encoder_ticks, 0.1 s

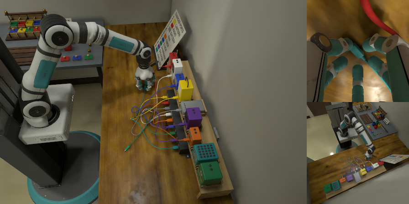R joints -22 28 98 -3 54 129, 574 197 23, 1 -4 -100, -26 -97 4, 34, tips 0 -26 147, 23 -7 147, 14 20 147, -14 20 147, -23 -7 146. Torso joints 470. Base. Camera 509 -632 906, 9 62 -78, 99 -13 1
1798,2365,3164,2015,2664,3510,34,0,-26,147,23,-7,147,14,20,147,-14,20,147,-23,-7,146,470,0,0,2048

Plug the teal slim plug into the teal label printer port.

1799,2358,3159,2015,2677,3509,34,0,-25,147,23,-8,146,15,20,146,-15,21,146,-24,-7,146,470,0,0,2048
